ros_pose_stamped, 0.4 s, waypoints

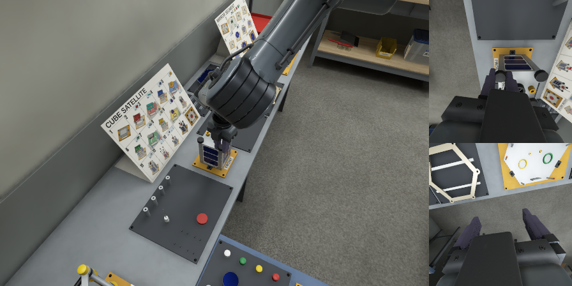R 170 -440 278, 0 0 -100, 0 -100 0, 94. L 246 315 150, 0 0 -100, 98 -19 0, 24. Base. Camera 21 858 862, 27 -59 -76, -90 -43 0
right_pose: {position: {x: 0.1699, y: -0.4401, z: 0.2777}, orientation: {x: -1.000, y: -0.001, z: 0.000, w: 0.001}}
right_gripper: {position: 0.0940}
left_pose: {position: {x: 0.2462, y: 0.3148, z: 0.1503}, orientation: {x: -0.772, y: -0.635, z: -0.002, w: 0.002}}
left_gripper: {position: 0.0236}
base: {forward: 0.0000, left: 0.0000, turn_left: 0.000}

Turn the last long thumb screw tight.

right_pose: {position: {x: 0.1701, y: -0.4404, z: 0.2779}, orientation: {x: -1.000, y: -0.001, z: 0.000, w: 0.001}}
left_pose: {position: {x: 0.2467, y: 0.3143, z: 0.1504}, orientation: {x: -0.778, y: -0.628, z: -0.002, w: 0.002}}
left_gripper: {position: 0.0386}
